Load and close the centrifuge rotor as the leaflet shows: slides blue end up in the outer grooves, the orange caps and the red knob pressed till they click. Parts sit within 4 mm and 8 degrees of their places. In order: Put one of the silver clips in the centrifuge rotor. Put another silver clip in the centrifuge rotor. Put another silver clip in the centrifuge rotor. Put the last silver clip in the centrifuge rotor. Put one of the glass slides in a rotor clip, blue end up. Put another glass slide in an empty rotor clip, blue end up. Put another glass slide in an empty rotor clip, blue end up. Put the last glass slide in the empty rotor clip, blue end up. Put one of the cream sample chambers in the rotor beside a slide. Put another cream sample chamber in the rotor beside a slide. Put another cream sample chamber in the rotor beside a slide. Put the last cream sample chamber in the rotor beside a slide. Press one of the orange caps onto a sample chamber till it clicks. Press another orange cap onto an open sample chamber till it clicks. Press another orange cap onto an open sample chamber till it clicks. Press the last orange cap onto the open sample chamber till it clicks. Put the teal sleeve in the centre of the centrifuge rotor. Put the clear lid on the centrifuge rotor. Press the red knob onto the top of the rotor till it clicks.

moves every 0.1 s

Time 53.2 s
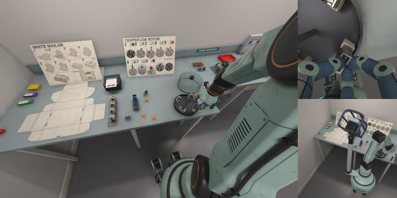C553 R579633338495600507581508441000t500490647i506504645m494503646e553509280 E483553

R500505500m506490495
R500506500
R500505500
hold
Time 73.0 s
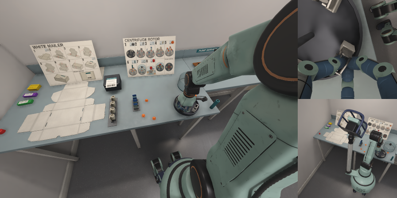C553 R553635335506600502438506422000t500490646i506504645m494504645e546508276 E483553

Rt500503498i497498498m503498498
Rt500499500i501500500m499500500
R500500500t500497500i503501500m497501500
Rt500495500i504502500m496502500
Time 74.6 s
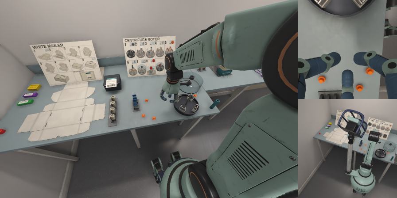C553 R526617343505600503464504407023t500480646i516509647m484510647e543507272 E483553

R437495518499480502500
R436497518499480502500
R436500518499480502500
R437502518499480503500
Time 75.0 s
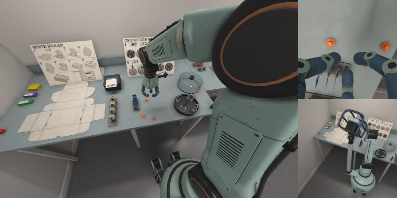C553 R499615351503600502493502400023t500480646i516509647m484510647e534511283 E483553

R443504517499482502500
R451506514499484502500
R464509510499488502500
R478509507500493501500
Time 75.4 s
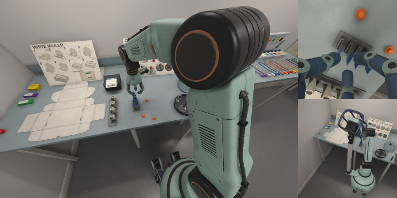C553 R478618357501600500516500401023t500480646i516509647m484510647e524519293 E483553

R490505504500497501500
R497502501
hold
hold
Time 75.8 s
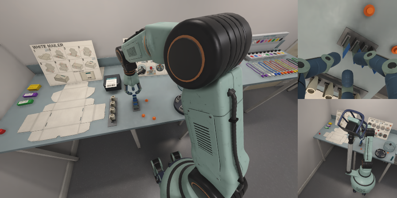C553 R475619358500600500519500402023t500480646i516509647m484510647e522520294 E483553

R501509500500501500500t500501500
R501517501t500503499i495497498m504497498
R501520501500501500500t500503500i498499500m502499500
R500518500t500503499i496497498m504497498
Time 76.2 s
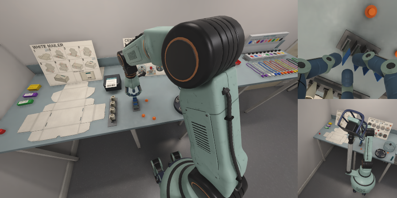C553 R475625358500600500518500402017t500483646i514508646m486508646e521522296 E483553

R500511500t500499501i501501501m499501501
R500504500t500500501i501501501m499500501
hold
hold
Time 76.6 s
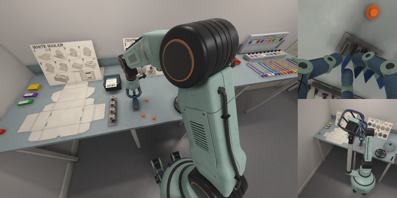C553 R475628358500600500518500402018t500483647i514508647m485508647e520523297 E483553

Rt500506500i496498500m504498500
hold
Rt500506500i496497500m505498500
Rt500506500i496497500m505497500
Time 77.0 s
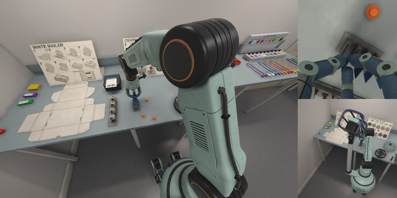C553 R475628358500600500518500402009t500489647i511507647m489507647e520523297 E483553

Rt500506500i496497500m505497500
Rt500501500i495497500m505497500
Rt500500499i500500499m506496499
Rt500506497i495497497m505496497
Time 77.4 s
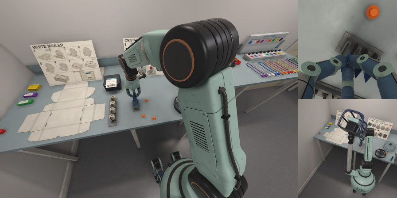C553 R475628358500600500518500402002t500490648i508505647m494504648e520523297 E483553

Rt500511495i492495495m507495495
Rt500513494i489493493m509494493
R500498500i490492493m509493493
R500487500t500510495m509492493
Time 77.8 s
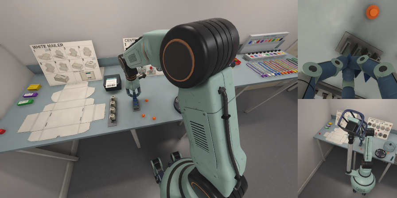C553 R475627358500600500518500402000t500493647i507505646m494505647e520523297 E483553

R501474500i490493494m510493493
R506459499500501500500
R515451500500504500500
R534460501500509500500
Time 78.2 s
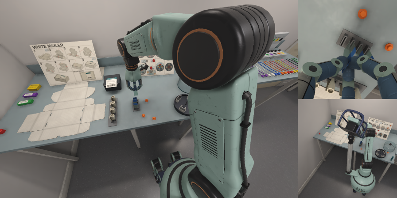C553 R480609358499600501513501401000t500493647i507505646m494505646e525518292 E483553

R553474502500513500500
R563484503499515500500
R565490503499515500500
R564495503500515499500
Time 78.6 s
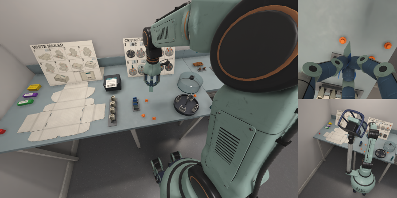C553 R507603359499600500491500400000t500493647i507505646m494505646e536511284 E483553

R565497503500516499500
R565499503500517499500
R565501503500516499500
R566503503500516499500
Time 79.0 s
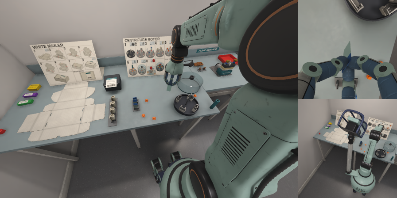C553 R535602360499600501467500406000t500493647i507505646m494505646e543509280 E483553

R565505503500516499500
R565508503500516499500
R564511503500516499500
R556515503500513499500
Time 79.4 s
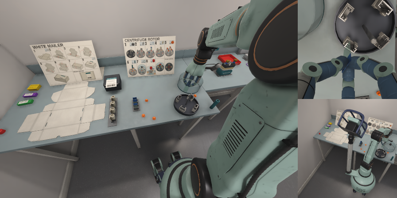C553 R559605361499600501448500415000t500493647i507505646m494505646e548509282 E483553

R547518502500511499500
R532519501500508499500
R517518501500504499500
R506510501
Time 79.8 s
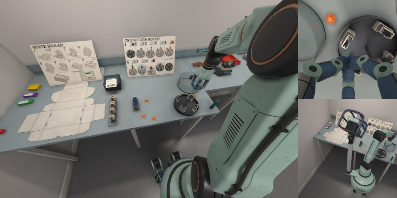C553 R574613362499600501438500422000t500493647i507505646m494505646e552512287 E483553

hold
R500500500500501500500
hold
R500501500500500500500
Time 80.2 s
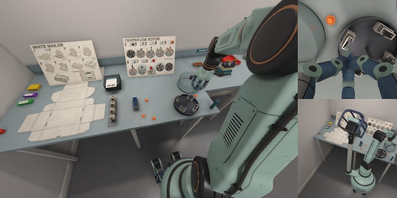C553 R574614362499600501437500422000t500493647i507505646m494505646e552512287 E483553

R500502500500499498500
R500504500500498497500
R500505501
R500506501
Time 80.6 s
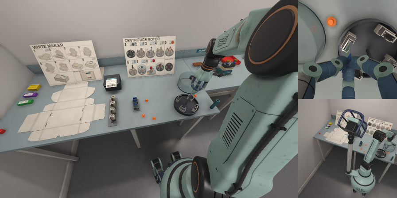C553 R575615362502600501439502421000t500493647i507505646m494505646e552512288 E483553

R500506500
R499506499
R499506500
R500506500
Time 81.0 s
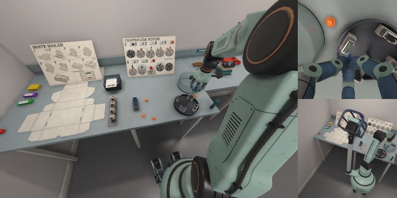C553 R574618362502600501439502421000t500493647i507505646m494505646e552513289 E483553

R500506500
R500506500
R500506500
R500505500
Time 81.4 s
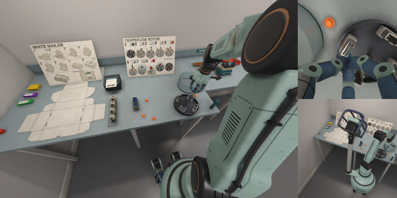C553 R574621362502600501439501421000t500493647i507505646m494505646e553513290 E483553

R500505500
R500506500
R500506500
R500506500
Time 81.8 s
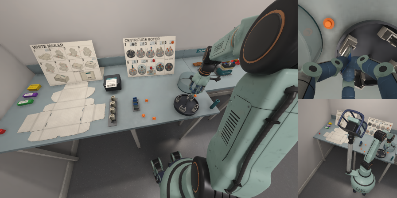C553 R574623362502600501439501421000t500493647i507505646m494505646e553514291 E483553

R500506500
R500505500
R500505500
R500505500
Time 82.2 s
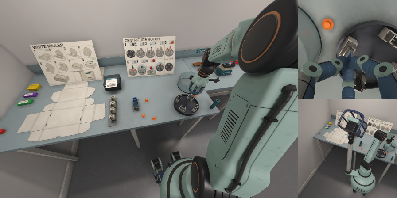C553 R574626362502600501439501421000t500493647i507505646m494505646e553514292 E483553

hold
hold
Ri490492494m509492494
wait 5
Rt500506497i495495496m505496496
Rt500501500i499500500m501500500
R500500500t500498500i502501500m498501500
Rt500496500i503502500m497502500
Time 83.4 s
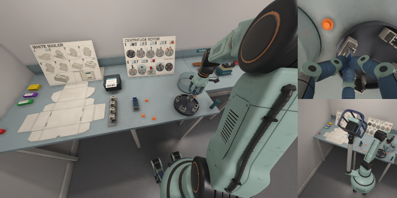C553 R574626362502600501439502421003t500491647i508507647m493506647e553514293 E483553

Rt500491499i507503499m493503499
Rt500492499i506502500m493502500
Rt500495499
Rt500499500
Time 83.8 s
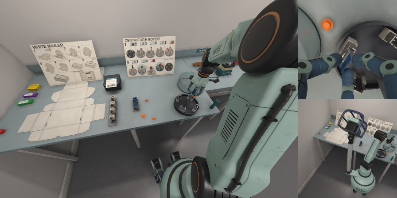C553 R574626362502600501439501421017t500483646i513509646m486509647e553514293 E483553

R500495500
R499484500500501500500
R491474498500508500500
R476468494500521500500
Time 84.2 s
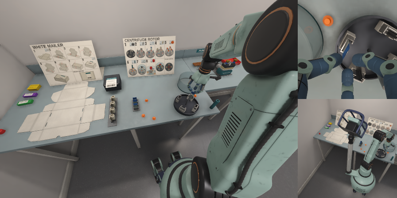C553 R571618361502600501431502427017t500483647i514509646m486509647e552513289 E483553

R463470491500533500500
R455478489500539501500
R451486489499543501500
R451492489499544501500
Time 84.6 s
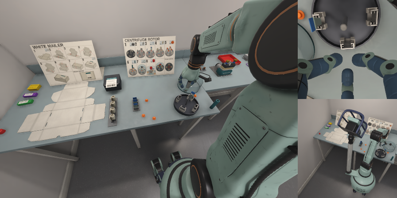C553 R552609357502600500402502478017t500483647i514509646m486509647e547509280 E483553

R450495489500545501500
R449497488500546502500
R450499488500545502500
R449502488500545501500
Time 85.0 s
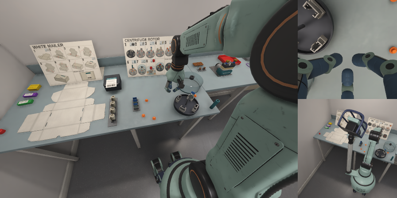C553 R530608351501600500411501545017t500483647i514509646m486509647e543507275 E483553

R450504489500545501500
R449506489500545502500
R452509489500543502500
R457511490500538501500
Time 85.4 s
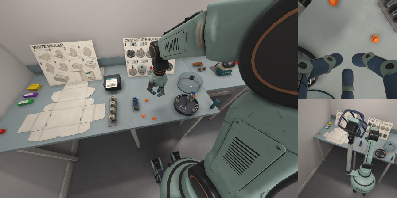C553 R509611347501600500456500590017t500483647i514509646m486509647e540508276 E483553

R466512492500531501500
R477513495500521501500
R488511497500511501500
R495506499500505501500
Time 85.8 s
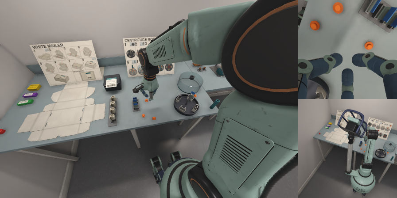C553 R500615344500600500481500598017t500483647i514509646m486509647e537509279 E483553

hold
hold
hold
B501504500
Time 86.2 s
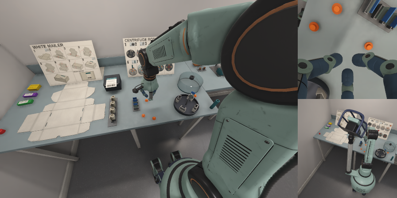C553 R500615345500600500482500598017t500483647i514509646m486509647e537509279 E483553

B502511500
B502519500
B503525500
B504529500
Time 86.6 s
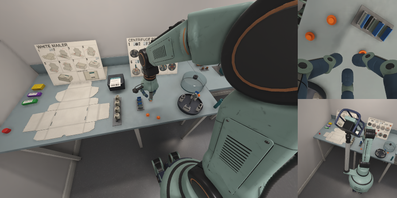C553 R500615345500600500482500598017t500483647i514509646m486509647e536509279 E483553

B505530500
B504529500
B503524500
B502518500
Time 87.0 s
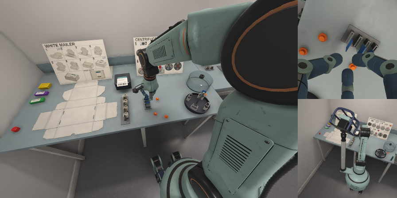C553 R501615345500600500482500598017t500483647i514509646m486509647e537509279 E483553

B502510500
hold
hold
hold
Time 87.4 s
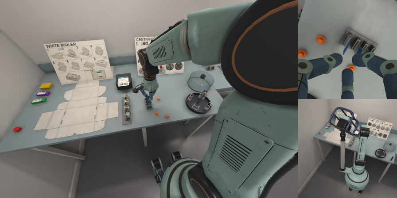C553 R500615344500600500482500598017t500483647i514509646m486509647e537509279 E483553

hold
hold
hold
hold
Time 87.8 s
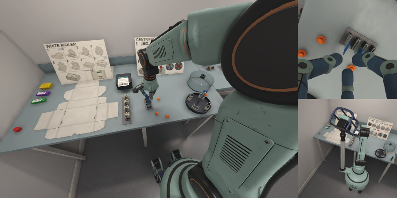C553 R500615345500600500482500598017t500483647i514509646m486509647e537509279 E483553

R500504500
R500508500
R500509500
R500507501
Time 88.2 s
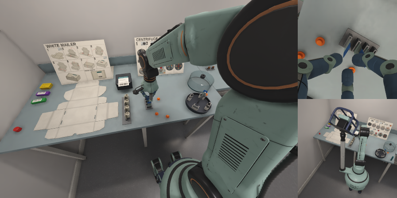C553 R500618345500600500482500598017t500483647i514509646m486509647e536510280 E483553

R500504500
hold
hold
hold
R500509500
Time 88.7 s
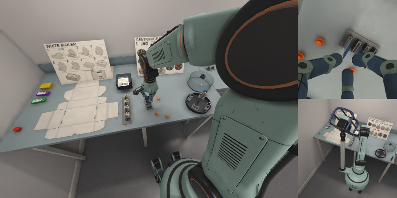C553 R500619345500600500482500598017t500483647i514509646m486509647e536510280 E483553

R499518500
R499521501
R500518500
R500511500
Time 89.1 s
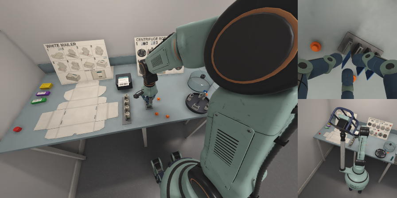C553 R500627344500600500482500598017t500483647i514509646m486509647e534512284 E483553

hold
hold
hold
Rt500505500i497497500m504497500
hold
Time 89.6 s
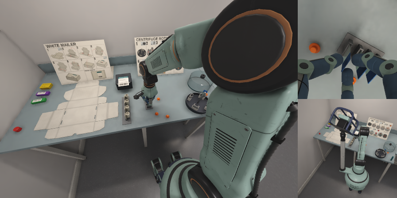C553 R500628345500600500482500598013t500486647i513507647m487507647e534512285 E483553

Rt500505500i496497500m505497500
Rt500505500i496498500m505497500
Rt500505500i496498500m505497500
Rt500503500i496498500m505497500
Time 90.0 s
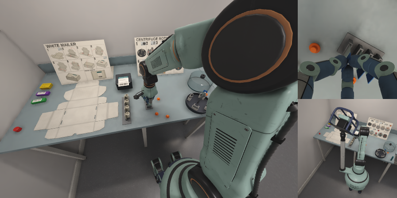C553 R500628345500600500482500598003t500491647i509505647m492505648e534512285 E483553

Rt500499500i495497500m501499499
Rt500502499i498499499m503498498
Rt500506497i495497497m507496496
Rt500510495i492495494m511493494
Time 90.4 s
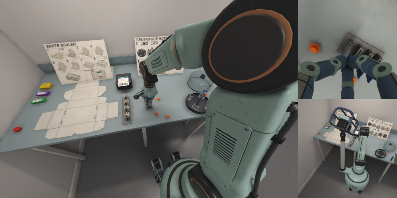C553 R500628345500600500482500598001t500491647i507505647m494504647e534512285 E483553

Rt500511495i490493493m512492493
Ri490493493
R500493500
R500480500
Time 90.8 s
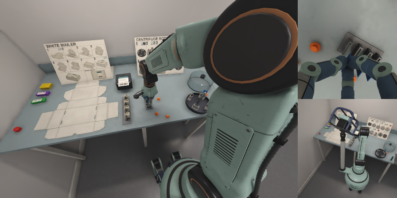C553 R500627345500600500482500598000t500492647i506504646m494504647e534512284 E483553

R505466499500501500500
R512453498500504500500
R528456498500509500500
R548471497500516499500
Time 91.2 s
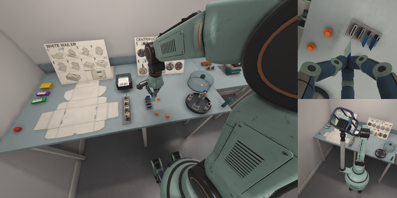C553 R506610344500600500489500599000t500492647i506504646m494504647e540507274 E483553

R561484496499520499500
R566491495499521500500
R567496495499521500500
R567499495499522499500
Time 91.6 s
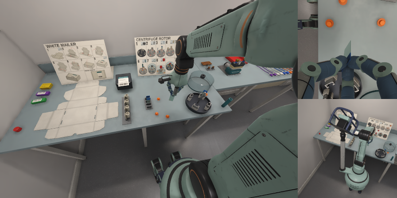C553 R537604342499600499524501597000t500492647i506504646m494504647e545505265 E483553

R567502495500522499500
R567504495500521499500
R565507495499520498500
R556511497499518498500
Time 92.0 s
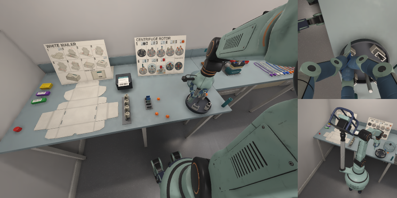C553 R562606340499600499549501587000t500492647i506504646m494504647e546505264 E483553

R543513498500514499500
R528515498500509499500t500509495i490493493m510491493
R515512499500505499500
R506506500
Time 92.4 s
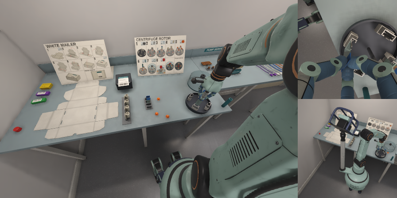C553 R575611339499600499562501578000t500492647i506504646m494504647e548506269 E483553

hold
hold
hold
R500502501
